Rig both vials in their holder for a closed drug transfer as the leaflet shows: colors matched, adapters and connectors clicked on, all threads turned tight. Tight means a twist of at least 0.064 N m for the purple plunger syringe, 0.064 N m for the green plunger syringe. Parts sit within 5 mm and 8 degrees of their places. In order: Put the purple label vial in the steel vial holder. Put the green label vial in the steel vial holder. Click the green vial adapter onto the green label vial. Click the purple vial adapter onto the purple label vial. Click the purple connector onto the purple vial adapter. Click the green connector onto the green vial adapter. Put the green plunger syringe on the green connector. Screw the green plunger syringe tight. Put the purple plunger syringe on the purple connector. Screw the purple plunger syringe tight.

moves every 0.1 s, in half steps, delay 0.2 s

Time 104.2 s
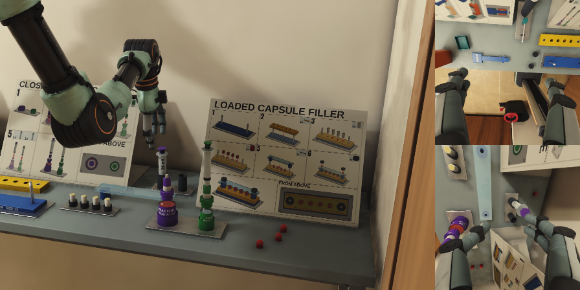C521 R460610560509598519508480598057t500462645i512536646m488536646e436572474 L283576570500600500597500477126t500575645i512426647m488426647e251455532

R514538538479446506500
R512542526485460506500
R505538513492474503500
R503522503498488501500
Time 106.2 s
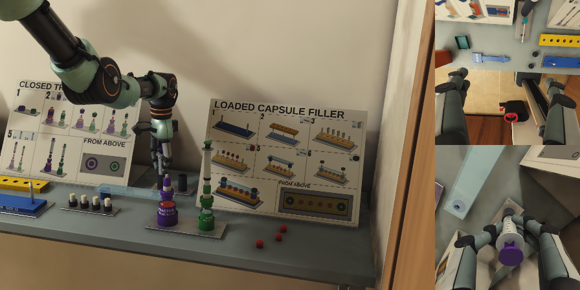C521 R462637572501600500457500590011t500486644i512514646m488515645e434560499 L283576570500600500597500477126t500575645i512426647m488426647e250455532

hold
Ri500485494
hold
hold
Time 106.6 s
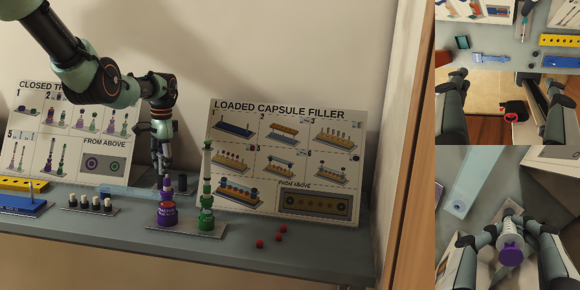C521 R462637572501600500457500590010t500487644i512514646m488515645e434560499 L283576570500600500597500477126t500575645i512426647m488426647e250455532

R501478497
R500456496
R502438493504494499500
R499438485509484495500
R500450472517464487500
R502464459523446481500
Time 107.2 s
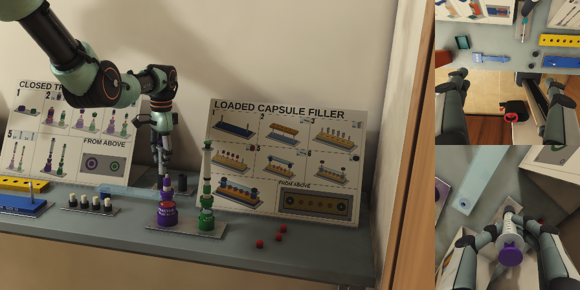C521 R463630572501600501456499590010t500487644i512514646m488515645e434562496 L283576570500600500597500477126t500575645i512426647m488426647e250455532

R502472448521438477500
R501470446517434477500
R505470449513434476500
R505470449507434474500
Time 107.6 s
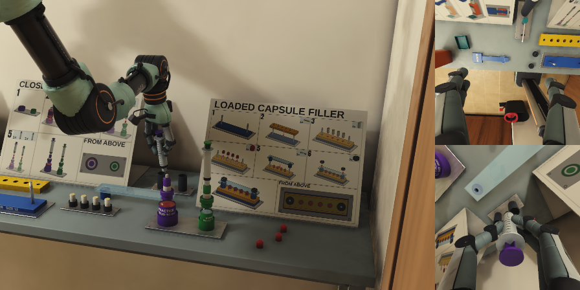C521 R463621565510598517429496570010t500487644i512514646m488515645e434572478 L283576570500600500597500477126t500575645i512426647m488426647e250456532

R505468445501432474500
R505466445495432476500
R507466444492432477500
R505468445488432479500
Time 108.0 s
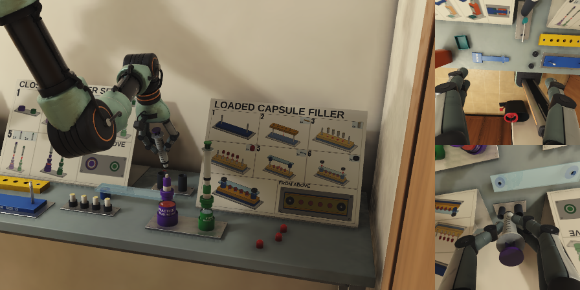C521 R464615554517594529405508529010t500487644i512514646m488515645e438574460 L283576570500600500597500477126t500575645i512426647m488426647e251455532

R505468445485432482500
R508468448480432486500
R508468448476432487500
R507470450474434493500
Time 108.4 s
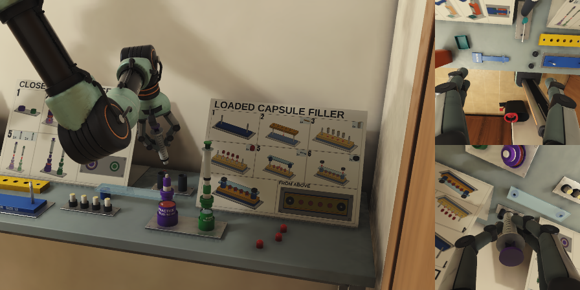C521 R465609543516594530405523480010t500487644i512514646m488515645e448570448 L283576570500600500597500477126t500575645i512426647m488426647e251455532

R508472452471434498500
R509474456471434502500
R508480459470436507500
R507486461473442508500
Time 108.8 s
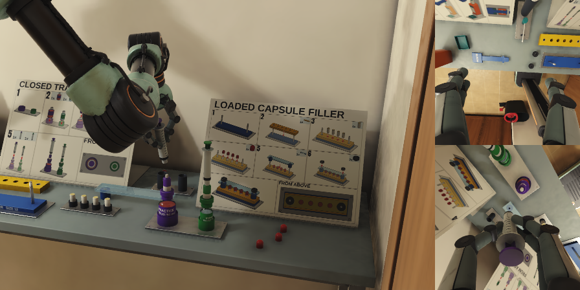C521 R466603533510598519427520434010t500487644i512514646m488515645e460561444 L283576570500600500597500477126t500575645i512426647m488426647e251455532

R504492471479454508500
R502498478487466505500
R501500485494480502500
hold
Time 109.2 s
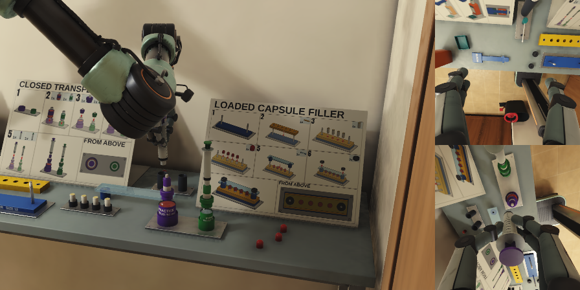C521 R468600525501600503459503409010t500487644i512514646m488515645e466556445 L283576570500600500597500477126t500575645i512426647m488426647e251455532

hold
hold
R507504495498500501500
R512510493
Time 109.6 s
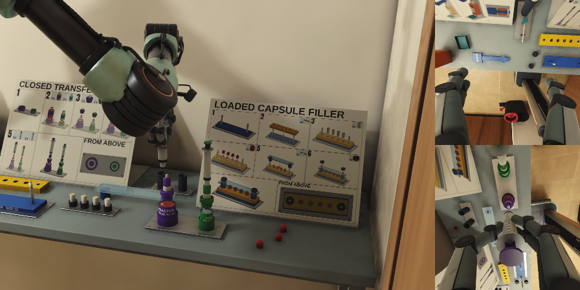C521 R468600524500600500468500405010t500487644i512514646m488515645e466556445 L283576570500600500597500477126t500575645i512426647m488426647e251455532

R514514493
R511514494
R505516496501500502500
R499516496
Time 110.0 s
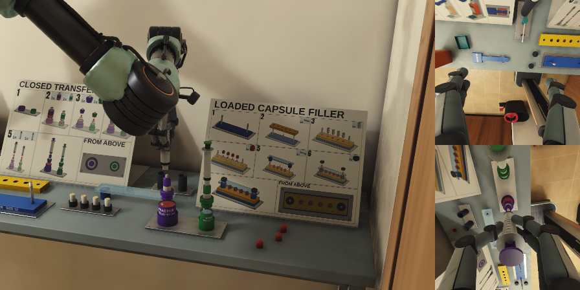C521 R470602523499600499468499405010t500487644i512514646m488515645e467555444 L283576570500600500597500477126t500575645i512426647m488426647e251455532

R497514497500500500500
R499512496499502498500
R499506498500512500500
R500506496500526500500
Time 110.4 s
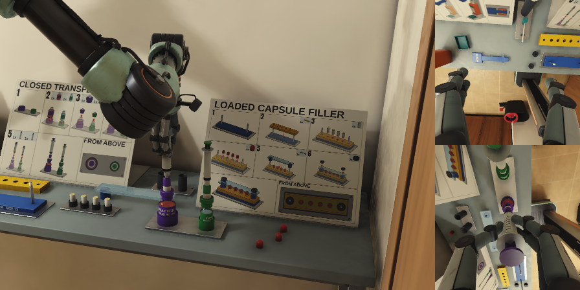C521 R470606523499600499468499405010t500487644i512514646m488515645e465556444 L283576570500600500597500477126t500575645i512426647m488426647e251455532

R501508497500542500500
R502508495500558500500
R502508495501576502500
R502508495501590502500
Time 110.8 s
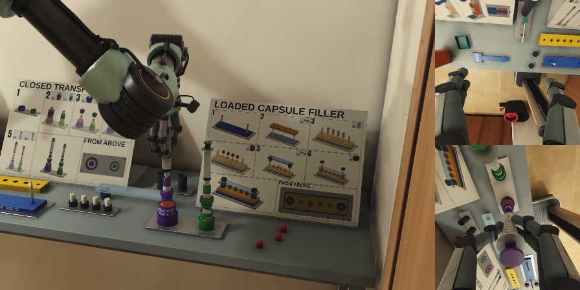C521 R470606523499600499453499412010t500487643i512514646m488515645e465556444 L282576570500600500597500477126t500575645i512426647m488426647e251455532

R502508493500604500500
R500508494500612500500
R500508494500612500500
R500508494501616502500
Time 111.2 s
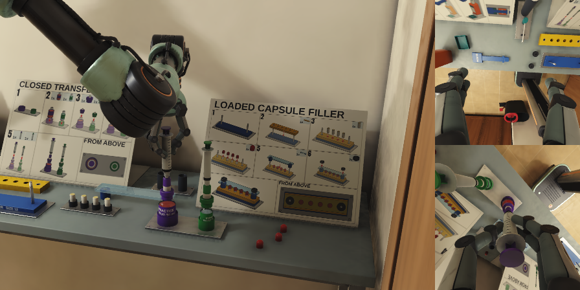C521 R471606522499600501411499455010t500487643i512514646m488515645e466555443 L282576570500600500597500477126t500575645i512426647m488426647e251455532

R500508494501614502500
R498508494498614501500t500517493i500484494m500485494
R498508494498616501500
R496508495500616500500
